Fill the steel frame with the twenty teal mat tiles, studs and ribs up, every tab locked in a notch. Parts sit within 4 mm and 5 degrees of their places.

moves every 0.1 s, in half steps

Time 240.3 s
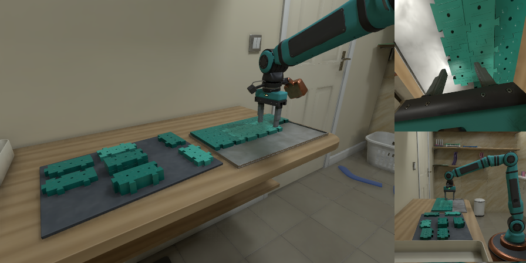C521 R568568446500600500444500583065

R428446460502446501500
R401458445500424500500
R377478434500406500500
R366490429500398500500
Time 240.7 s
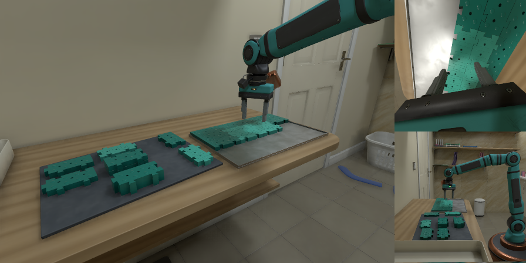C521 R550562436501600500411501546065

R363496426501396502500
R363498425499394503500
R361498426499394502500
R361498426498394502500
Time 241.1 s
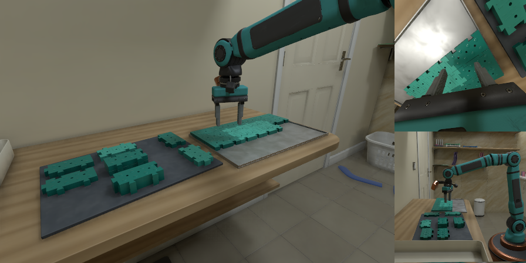C521 R525562423501600500402501480065

R362500426500396502500
R362498424499396502500
R361498424499394502500
R361500426499394502500
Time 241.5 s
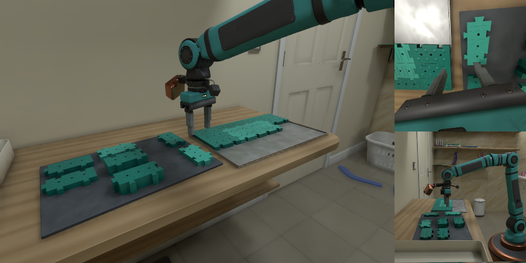C521 R499562409501600501436501423065

R363498427499394501500
R362500428498396501500
R362498428496396502500
R364500427497396503500
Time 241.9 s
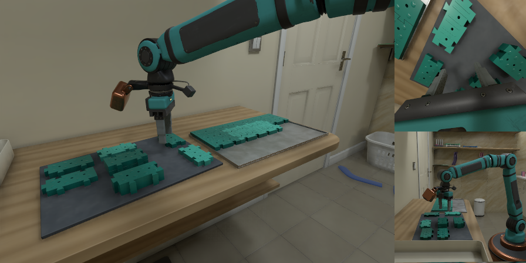C521 R474562396501600501498501400065

R368500429498398502500
R380500434498406502500
R403504449498426501500
R432508464497448501500
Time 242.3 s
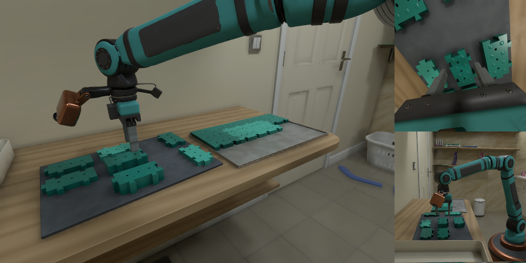C521 R453562385501600500551500414065

R465508481499472502500
R487506491
R498500499
hold
R502498501500500500500
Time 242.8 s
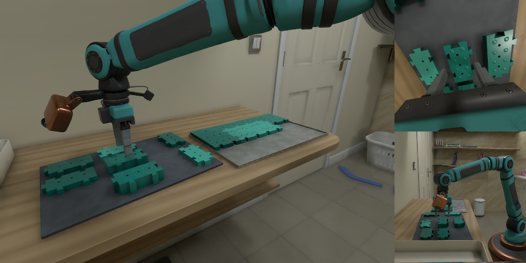C521 R450564383500600500558500419065

R503498500
hold
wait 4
R504496501
hold
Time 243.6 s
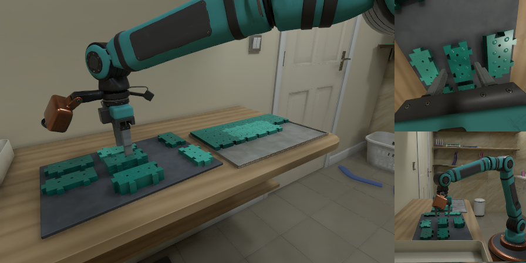C521 R450564383500600500558500419065

hold
hold
R502504501
R502512501
R502520501
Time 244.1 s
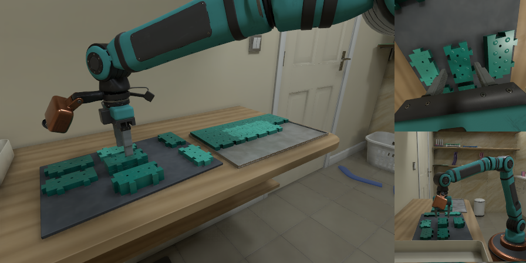C521 R450564383500600500558500419065

R503524500
R503524500
R503522500
R503516500
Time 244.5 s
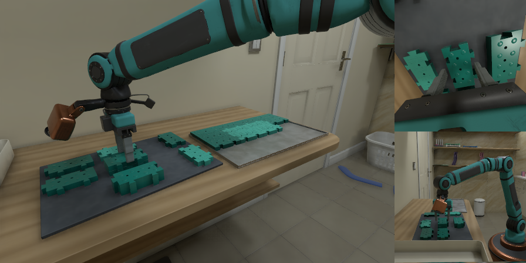C521 R450570384500600500558500419065

R503512500
hold
hold
hold
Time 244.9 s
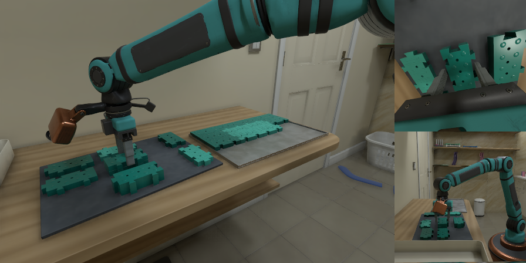C521 R450572384500600500558500419065

R503496500500500500482
hold
hold
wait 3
R503486500
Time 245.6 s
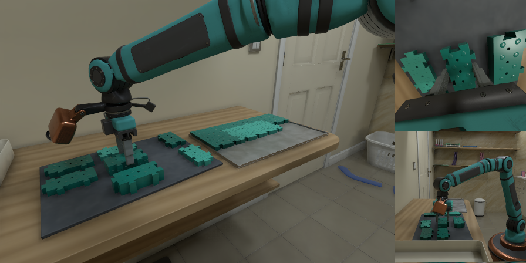C521 R450572384501600500558500419055

R506472502499502502500
R520456510499512502500
R542450520500524500500
R572458537500546500500
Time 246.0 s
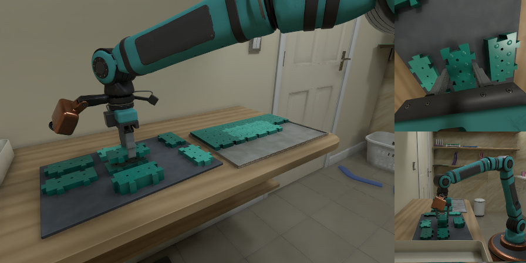C521 R452567385500600500554500416055

R600470552502562501500
R622486565502576501500
R634490570502582501500
R637496572500586498500
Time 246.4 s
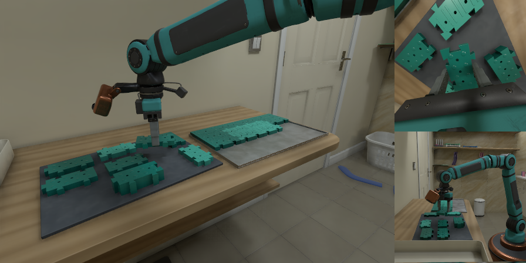C521 R473562396499600500510500401055

R640496572500588498500
R639498572502588498500
R639496572502586500500
R638498572502586499500
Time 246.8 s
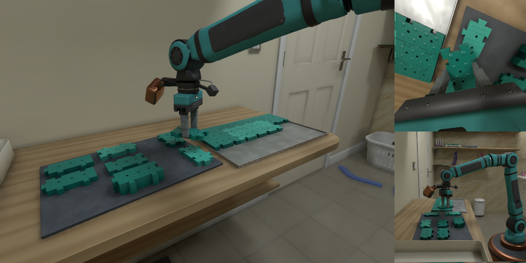C521 R495562408500600500462499408055

R639496572502586499500
R637498573501586497500
R638496574500586497500
R639498573501586498500
